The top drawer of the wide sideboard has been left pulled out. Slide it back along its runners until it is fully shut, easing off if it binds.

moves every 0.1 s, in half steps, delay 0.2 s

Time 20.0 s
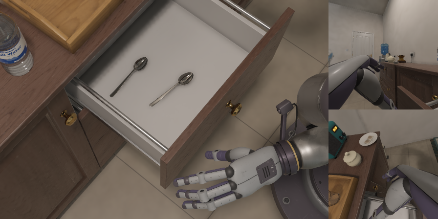C569 R547699423426567513558552563106t516488636i528615637m506616638r482616634 L516719303419557511549557565106t517512636i528385637m505384638r482384634

hold
L506504504502500499500
L512508510504500499500
L525516523509500495500
L541528536517500489500
L551536547524500485500
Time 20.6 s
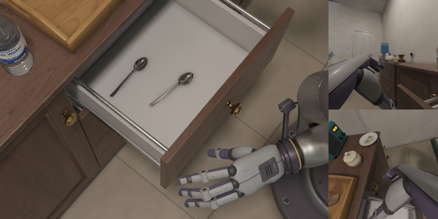C569 R547699423426567513558552563106t516488636i528615637m506616638r482616634 L519721306420558513551554567106t517512636i528385637m506384638r482384634

L559544555527498481500
L558544560529498481500
L555544563531500480500
L548546567533500479500
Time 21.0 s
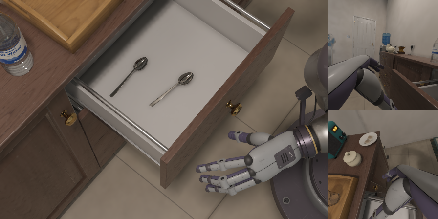C569 R547699423427567513558552563106t516488636i528615637m506616638r482616634 L530729316426564523555536575106t517512636i528385637m506384638r482384634

L540546575533498479500
L526542576527500481500
L505532571520500486500
L487520556514500491500
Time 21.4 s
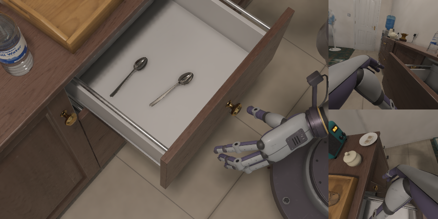C569 R547699423427567513558552563106t516488636i528615637m506616638r482616634 L540739331435567538557509581106t517512636i528385637m506384638r482384634

L477508541
L472502529
L473500525
L468500524501500502500
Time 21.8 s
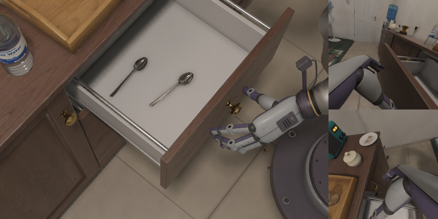C569 R547699423426567513558552563106t516488636i528615637m506616638r482616634 L537743343439567543558500582106t517512636i528385637m505384638r482384634

L462500529
L447500541501502504500t505499501
L442500545502504506500t506498501
L440500546t507498501
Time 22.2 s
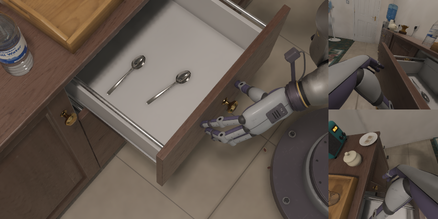C569 R547698423426567513558552563106t516488636i528615637m505616638r482616634 L531743348439567542556499583106t512514635i528385637m506384638r482384634

L440500546501502504500t508498501
L442500545501502504500t509497502
L441500547502502506500t510497502
L442500545502502506500t511497502
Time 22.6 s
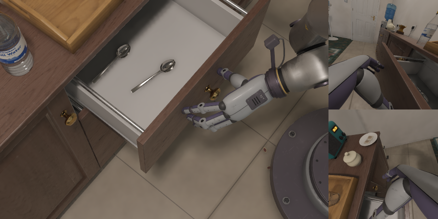C569 R547698423426567513558552563106t516488636i528615637m505616638r482616634 L521743356438565544557499582106t512514635i528384637m506384638r482384634

L442500545t511497502
L442498545501502504500t512497502i500502501
L442498545502500506500
L442498545502500506500t512497502
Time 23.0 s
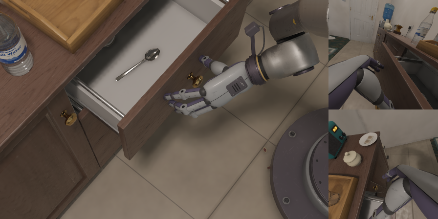C569 R547698423426567513558552563106t516488636i528615637m505616638r482616634 L511743364437563545558500582106t513513635i529384637m506384638r482384634

L440498546t513496502
L440498546503500503500t513496502i500503501
L442498545504500505500t514497502
L441498543
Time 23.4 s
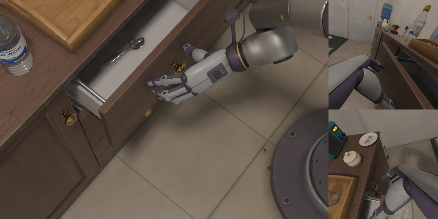C569 R547699423426567513558552563106t516488636i528615637m505616638r482616634 L503743372436562545558500582106t514513635i529384637m506384638r482384634

L443498542503498503500t515496501i500504501
L445498542503498503500
L447498541503500503500
L454498536503498503500
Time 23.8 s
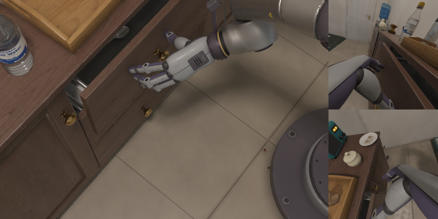C569 R547698423426567513558552563106t516488636i528615637m505616638r482616634 L491743381435560547558500581106t515513635i529384637m505384638r482384634

L462496529503498503500t513495502i500505502
L470496524t514495502
L473496520t515495502
L475496518t516495502
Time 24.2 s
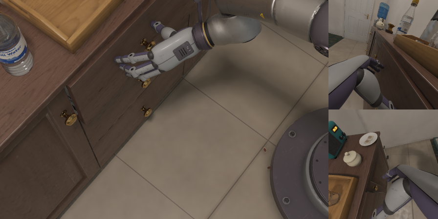C569 R547698423426567513558552563106t516488636i528615637m505616638r482616634 L485743386434558548559500581106t515513635i528384637m506384638r482384634

L476496517
L478496516t516494502
L480496516i499505502
L483496513
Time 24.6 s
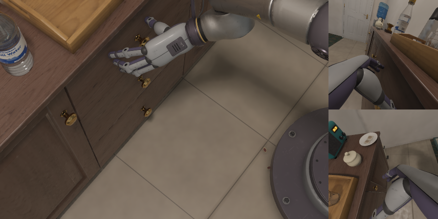C569 R547699423426567513558552563106t516488636i528615637m506616638r482616634 L482743388434558548559501581106t516513635i528385637m505384638r482384634

L483496513503498501500
Lt517493502
hold
Lt518492502
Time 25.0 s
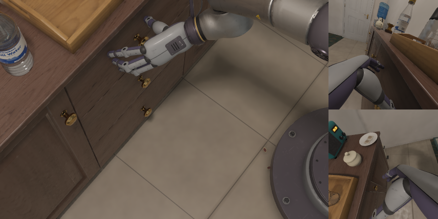C569 R547698423426567513558552563106t516488636i528615637m505616638r482616634 L482743388434558547558500581106t515514635i528385637m505384638r482384634

L488498509t519492502
L499498503
L517494487t519492502
L539488467
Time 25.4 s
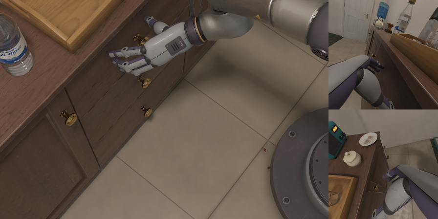C569 R547699423426567513558552563106t516488636i528615637m506616638r482616634 L482743389434558548559500581106t515513635i528385637m506384638r482384634

L558484449t510496500i500498499
R500500500 L568480443t490504500i500496499
L567470445t486506499
L562464449t486506499
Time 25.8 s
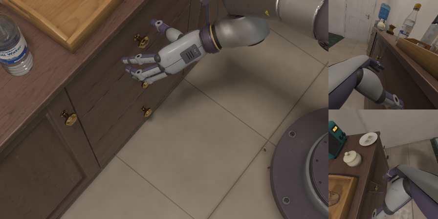C569 R547699423426567512558552563106t516488636i528615637m506616638r482616634 L493740380434557548558500581104t532506637i528388638m505384638r482384634

L548468461t492503499
L531478474i500499500
L516488486
hold
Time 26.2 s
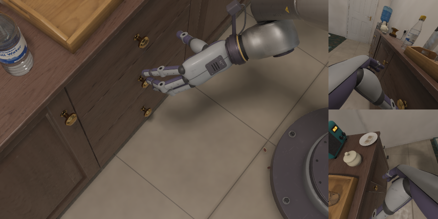C569 R547699423426567513558552563106t516488636i528615637m506616638r482616634 L503733371433557548558500581106t518512636i528386637m506384638r482384634

hold
L500500500
hold
R499500498
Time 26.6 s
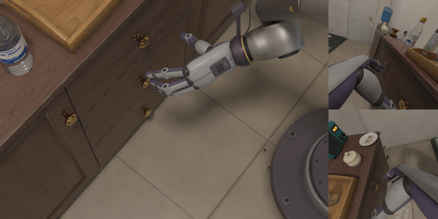C569 R547699423426567513558552563106t516488636i528615637m505616638r482616634 L504733370433558547558500582106t517512636i528385637m505384638r482384634

hold
R500500500
hold
hold
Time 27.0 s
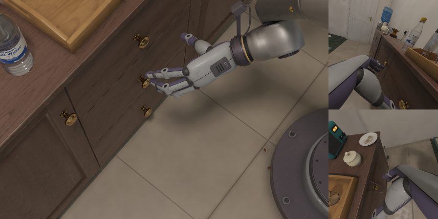C569 R547699423426567513558552563106t516488636i528615637m505616638r482616634 L504733370433558547558500582106t517512636i528385637m505384638r482384634

hold
hold
hold
hold
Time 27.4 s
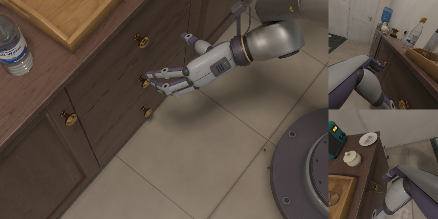C569 R547699423426567513558552563106t516488636i528615637m506616638r482616634 L504733370433558547558500582106t517512636i528385637m505384638r482384634

hold
hold
hold
hold
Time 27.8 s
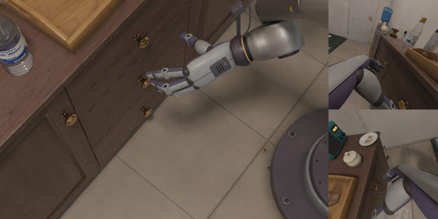C569 R547699423426567513558552563106t516488636i528615637m506616638r482616634 L504733370433558547558500582106t517512636i528385637m506384638r482384634

done
